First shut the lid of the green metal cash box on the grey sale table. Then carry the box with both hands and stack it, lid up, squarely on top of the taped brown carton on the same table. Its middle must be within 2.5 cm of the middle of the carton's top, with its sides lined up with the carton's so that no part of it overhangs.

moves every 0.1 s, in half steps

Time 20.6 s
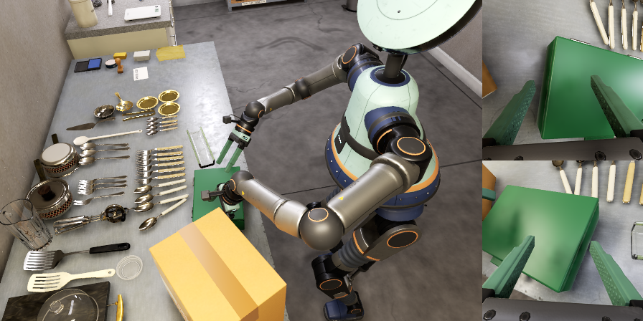C545 R469732476446566447461537585080e552704557 L466732426458588524474463589080e532656356

R502540494 L500542507
R502532489 L499532512
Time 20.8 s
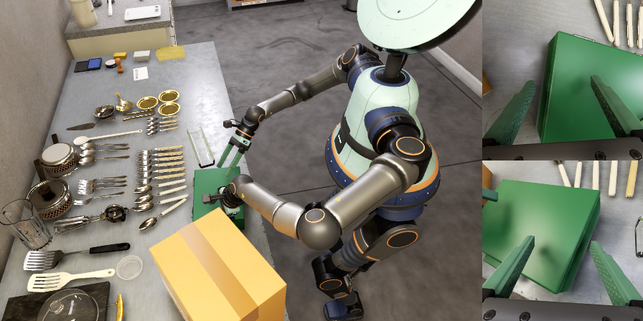C545 R470735476446566447462537585080e553706556 L466736427458588524475463589080e532658358

R501520484 L499520516e491506513
R501510484 L499510519e491500513
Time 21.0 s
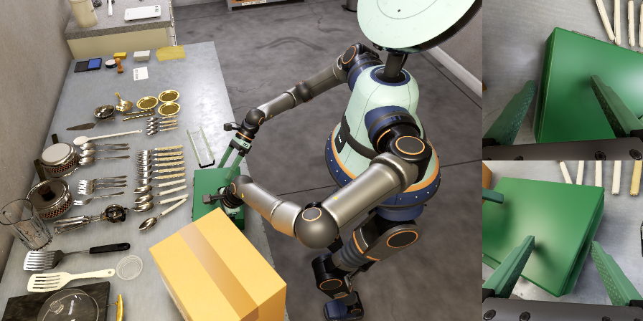C545 R469737474446565447461537585080e553706555 L466738428458588524475463589080e530659359

R501506484 L499502519e491500513
R500506486 L498500518e492502512
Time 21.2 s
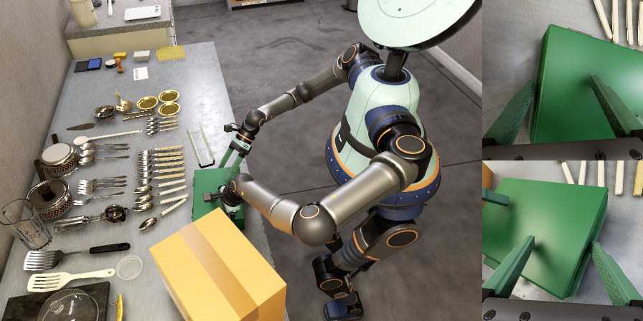C545 R470737472446565447462537585080e553706553 L466739430458588524474463589080e529659361

R502504482 L496498519e492502512
R504500481 L497492525e493498510
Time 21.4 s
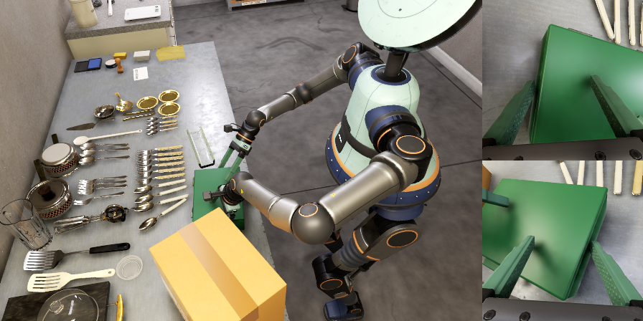C545 R469737472445566448463537586080e553707553 L466739430458588522474465590080e529659362

R503492478 L498484528e493492507
R503478478e486502493 L498470528
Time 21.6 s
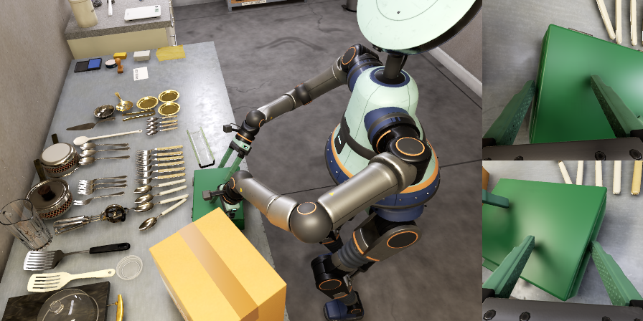C545 R469737472445567449464536586080e552708552 L466739430459589521473467590080e528659363

R506462477 L498452528508504503500
R506440477 L498434528
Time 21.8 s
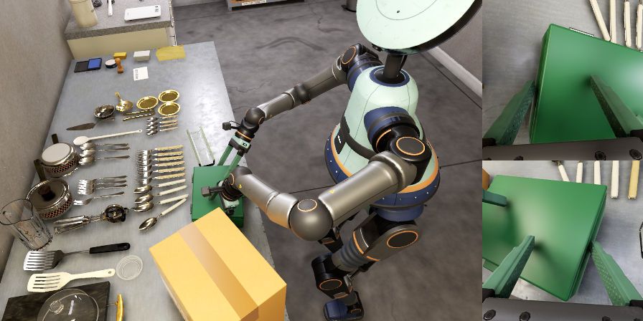C545 R469733473445568450465535587080e551707552 L466734431459589521474467591080e528656362

R507434476 L502432526
R505438475 L499436526
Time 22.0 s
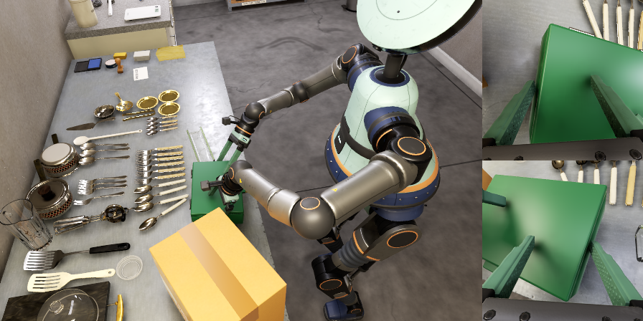C545 R469727473445568451465535587080e549705553 L466728431459589520474467591080e529653362

R508452474 L500450524
R508468474 L500466524
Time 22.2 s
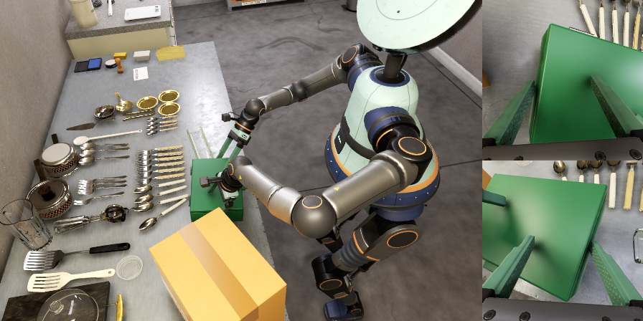C545 R469724473445568451465535587080e548704553 L466725431459589520474467591080e529652361

hold
hold
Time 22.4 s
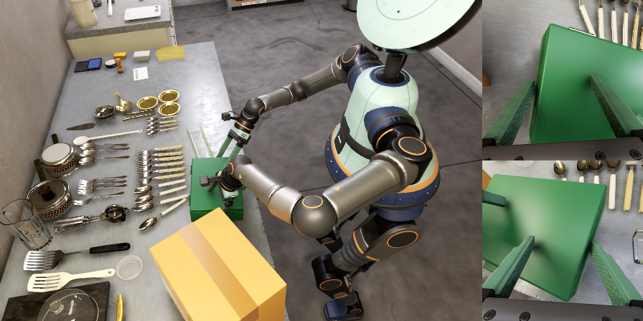C545 R469724473445568451465535587080e548704553 L466725431459589520474467591080e529651361

R508470471 L501468520
R507448466492488504500 L504446515509500504500
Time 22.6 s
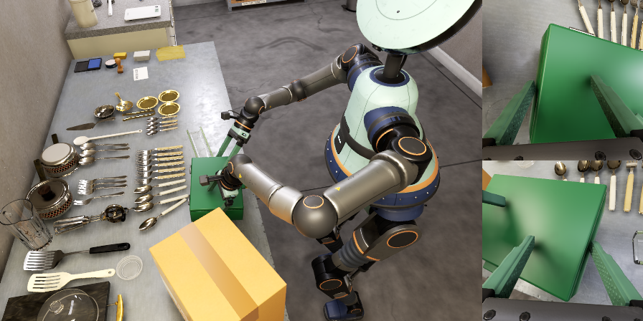C545 R469722472445568451465535587080e547703553 L466723430459589520473467591080e530651360

R504422459490486508500 L506422509509496504500
R506406456490486508500 L507406505508496503500
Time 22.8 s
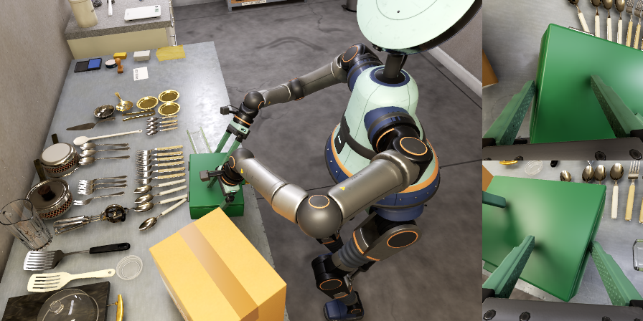C545 R468714470445566449462535586080e545701552 L466715428458589519471467590080e531648359

R506394453490486508500 L505394503509496504500
R507392451490484508500 L508392503509496504500
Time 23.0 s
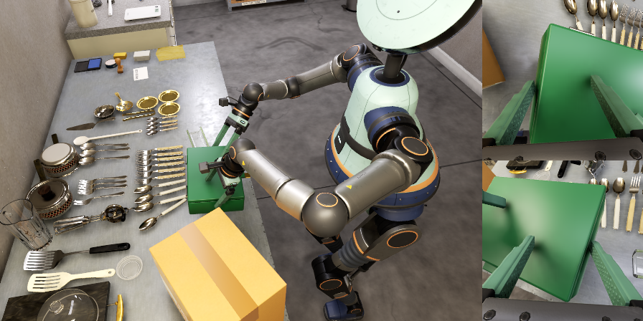C545 R468704468445565447460535585080e541698551 L467704426457588518469467589080e533644357

R505392450490484508500 L509392501509496504500
R506392448489484509500 L507392500508494506500e521458490
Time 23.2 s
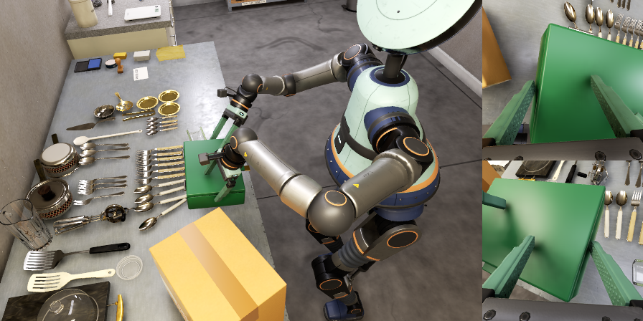C545 R467693465445563445457534583080e536694549 L468694423456588516466467588080e535640355

R507392444487484508500 L508392496508494506500e524456490
R509398438488482507500 L510398490509494504500
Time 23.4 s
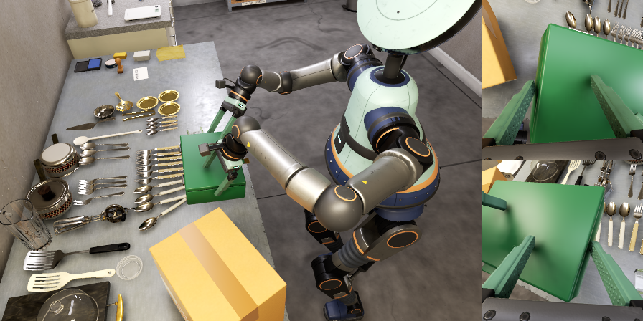C545 R467683462445561443454535582080e532690546 L469684420455588514463467587080e538635354

R507404422487482508500 L511404474509492504500
R510418407486480510500 L513418460508490506500
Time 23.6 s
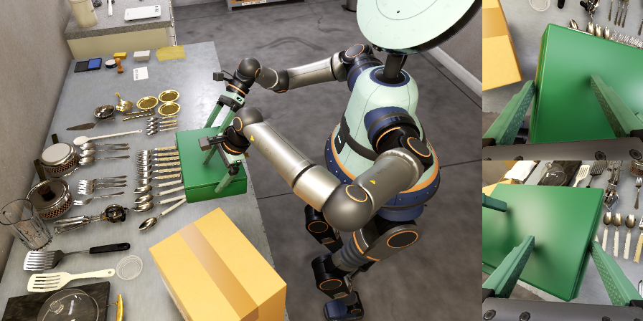C545 R466674456446559440450535579080e527685542 L470675414454588512460467586080e541633352

R512436394485480511500 L514436444507490507500
R513450383484480513500 L515450433507488507500
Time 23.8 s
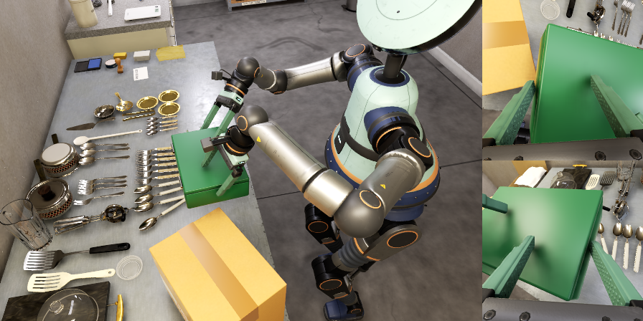C545 R466670450446556437447535577080e524682536 L471671408453588510457467584080e546632348

R514468376485480511500 L515470428507488507500
R514480376485480511500 L514482427507488507500e553516461
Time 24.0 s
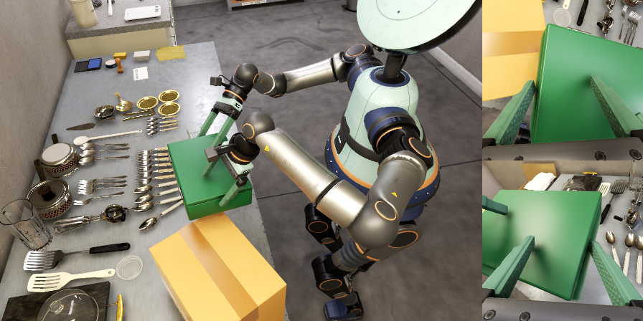C545 R465667436447551432441535573080e522681529 L473668395451587506451467581080e551634343

R515486375485480511500 L514488427507490507500e554518464
R518490374486480510500 L512492426507490507500e551522467
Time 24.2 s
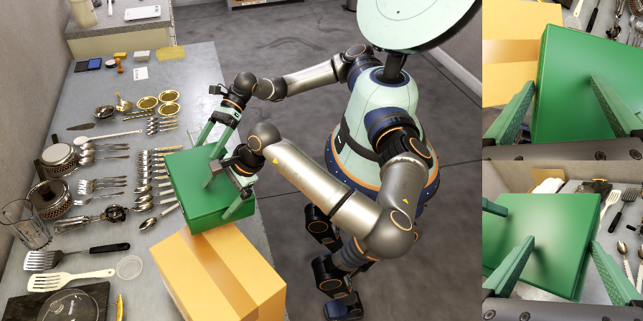C545 R464668425448548429437535570080e522680522 L475668384450587503448467579080e557636339

R519490373484480509500 L511492423507488507500
R521490374484480509500 L511492423507488507500
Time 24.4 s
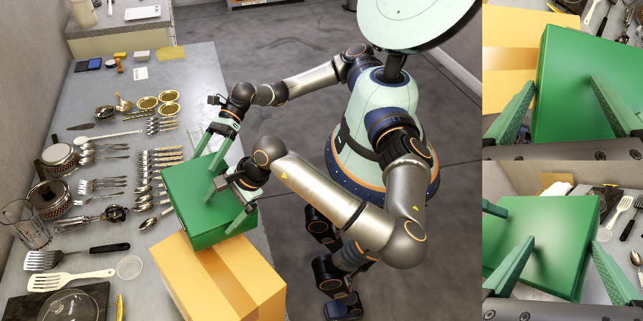C545 R463668414450544426434536566080e521680515 L476669374449586501444466576080e562638336

R521490377484480509500 L510492425505488506500
R521488377484482509500 L510492425505488506500
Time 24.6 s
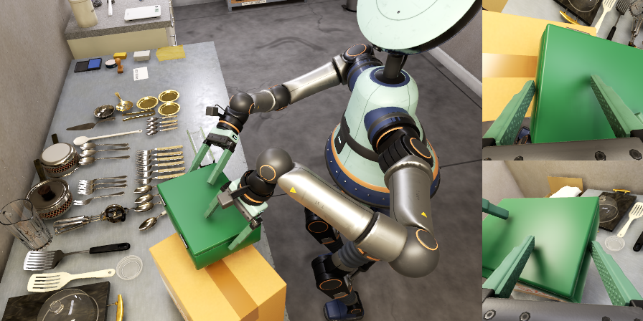C545 R463669406451541423431536563080e522679507 L477669366449586498441466573080e567641333

R521488377485482507500e510472425 L509494426504488508500
R523488378485482507500e510460429 L509494426504490508500
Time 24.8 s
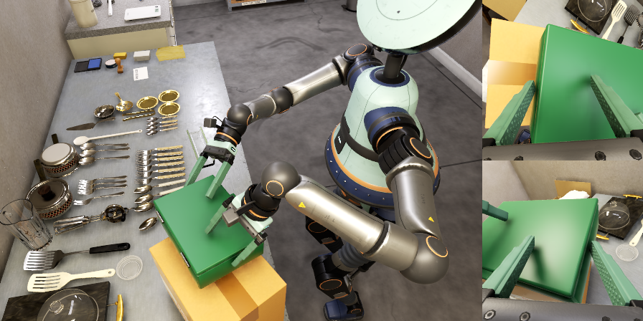C545 R462669392454537420427536559080e523676500 L479669353448585494436466569080e571644332

R525488386485482507500e512456433 L506496434504490508500
R525492400487484508500e516460438 L504498445504490508500
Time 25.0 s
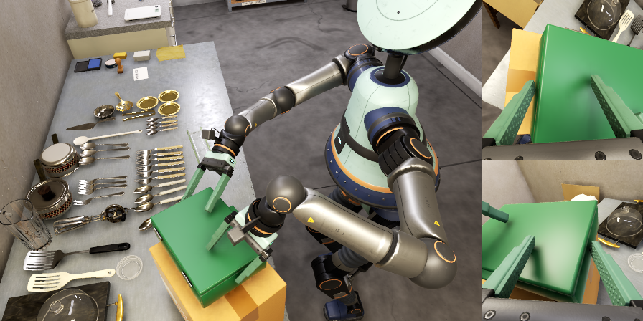C545 R462670382456534417425536555080e523672493 L481670344448585491433466566080e575646331

R524502429e512472457 L499508470
R525510459492490502500e509496480 L494516498
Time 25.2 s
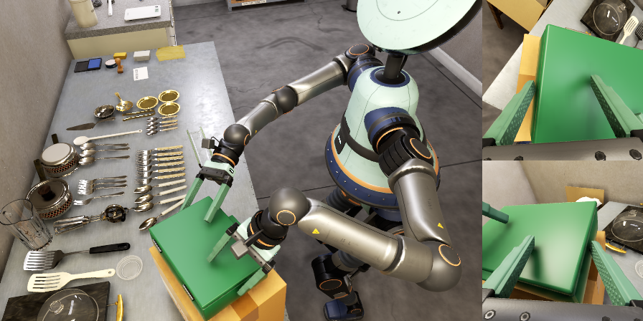C545 R462672378456532416424536554080e524668489 L481673340448585491432466565080e577648330

R524502475e506504487 L493508514
R526492479
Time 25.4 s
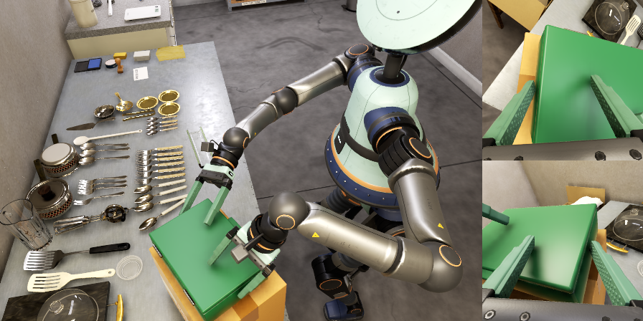C545 R461674378456531416424537553080e525669488 L481674340448585491432466565080e578649330

L493488517
hold
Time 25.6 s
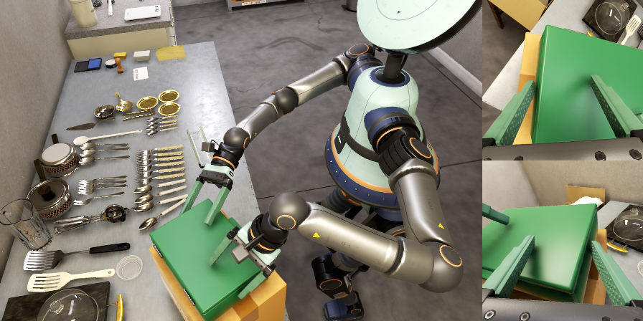C545 R462674378456531416424537553080e525669488 L481674340448585491432466565080e578649330

hold
R530490477 L495492514
R538496473 L500498510
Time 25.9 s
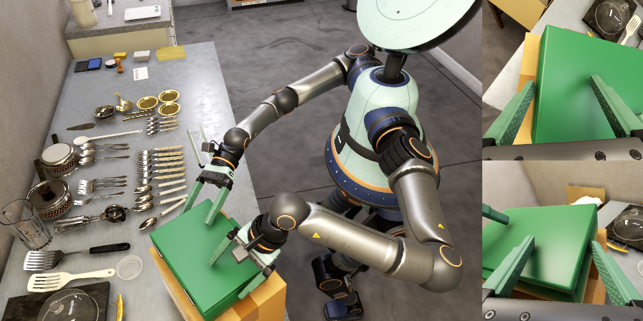C545 R462674377456531416424537553080e525669488 L481675340448585491432466565080e578649330

R538500473496492502500 L500504510
R533502477 L495506514
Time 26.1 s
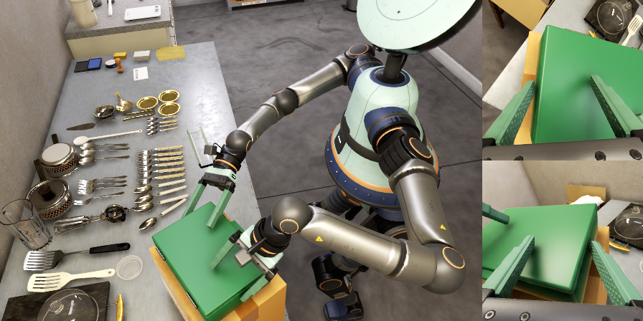C545 R463675377456531416424536554080e525670488 L483676339448585491432466565080e580650329

R523498487 L499500509
R513496499 L506490499
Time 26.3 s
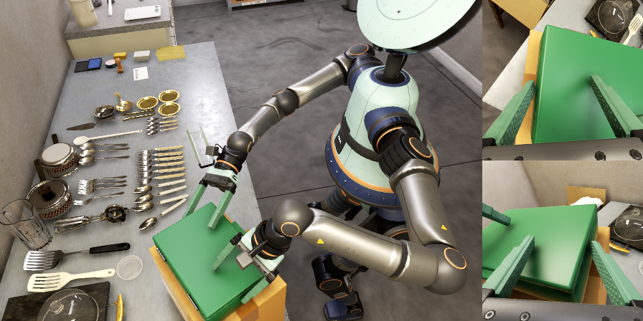C545 R464676376456530416423535553080e525671488 L483677339448585491433465565080e581650329

R508486517 L521480490
R502472540497496498500 L540472484
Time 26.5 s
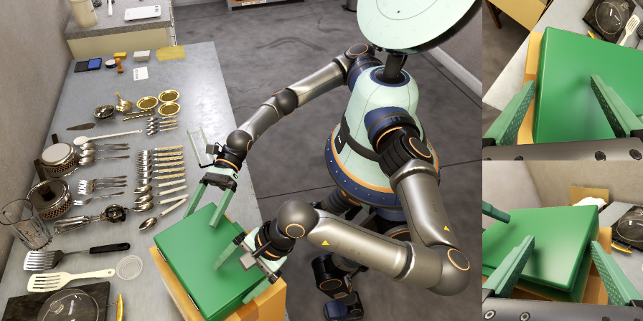C545 R464675377457530415422536551080e524671490 L484676338447584492434464566080e583651329

R501462562 L557462484
R508450573 L570450487
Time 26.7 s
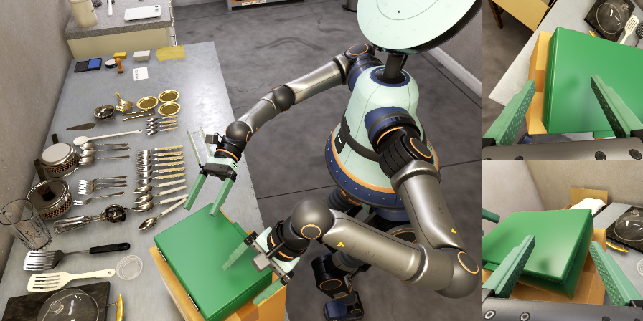C545 R465670384458529414422537550080e522672497 L491671335446584493434463565080e587653329

R512446574 L573446492500502500500
R513448570 L572450491
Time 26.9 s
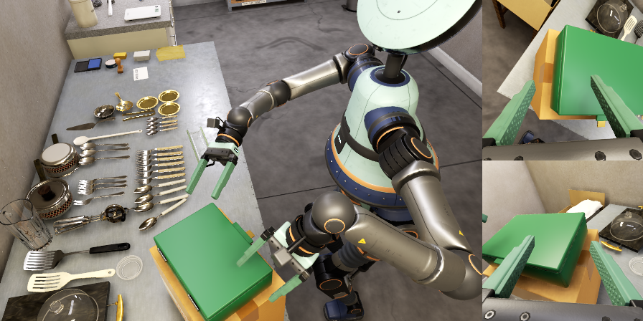C545 R466666391458529414422537550080e520672505 L497667335446584493434463565080e591655329

R509456557 L561460493
R506468541 L542470495
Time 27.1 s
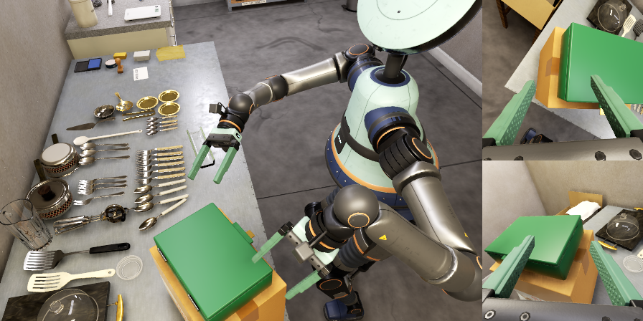C545 R467659400459529414422537550080e519671511 L506660333446584493434463566080e593656329

R503482524 L524482497
hold
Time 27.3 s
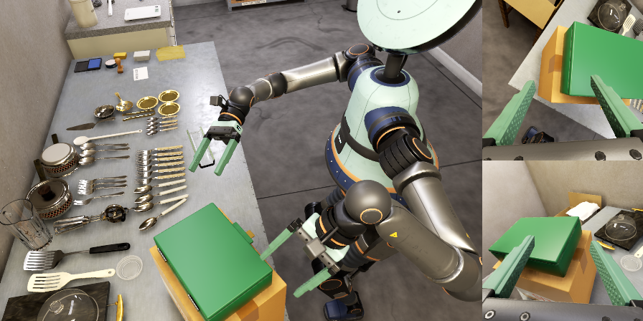C545 R468657402459529414422537550080e519670513 L509658333446584493434463566080e594657329

hold
hold
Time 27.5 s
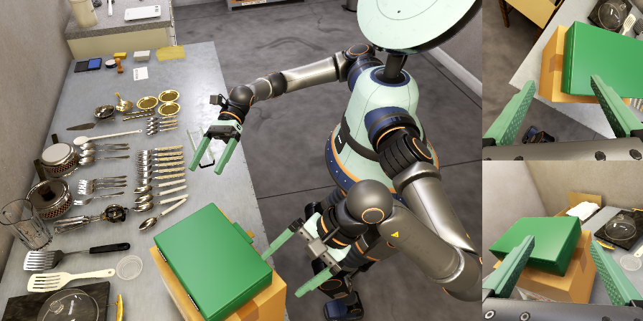C545 R468657403459529414422537550080e519670514 L509658333446584493434463566080e594657329

hold
hold
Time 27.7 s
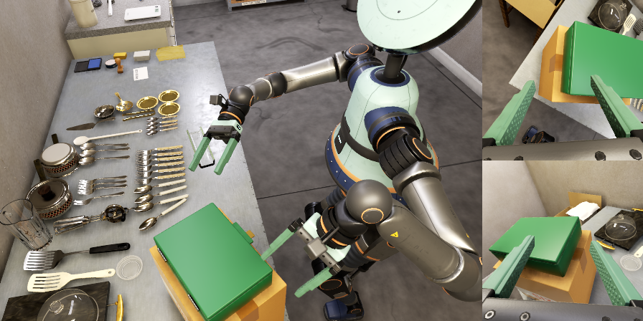C545 R468657403459529414422537550080e519670514 L509658333446584493434463566080e594657329

hold
hold
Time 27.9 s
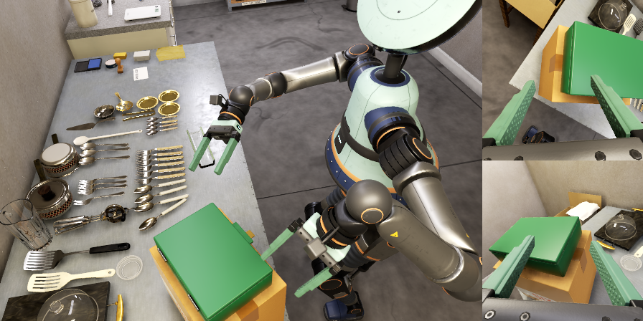C545 R468657403459529414422537550080e519670513 L509658333446584493434463566080e594657329

hold
hold
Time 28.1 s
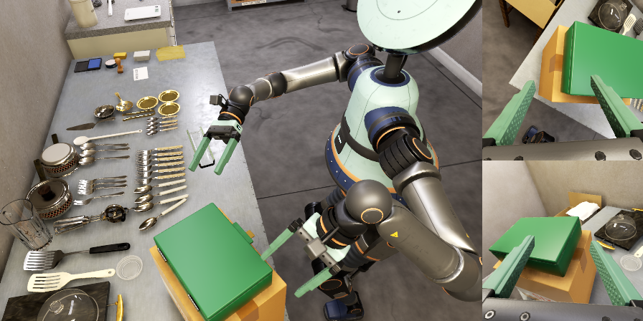C545 R468657403459529414422537550080e519670513 L509658333446584493434463566080e594657329

hold
hold
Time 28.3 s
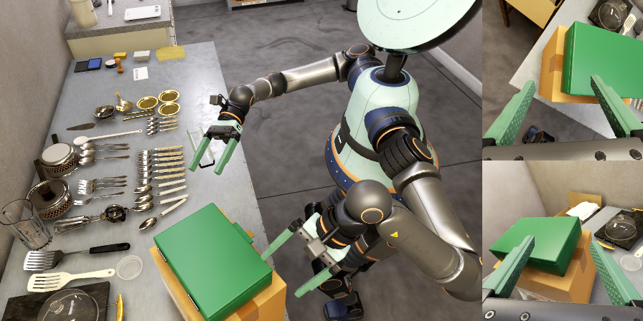C545 R468657403459529414422537550080e519670513 L509658333446584493434463566080e594657329

done
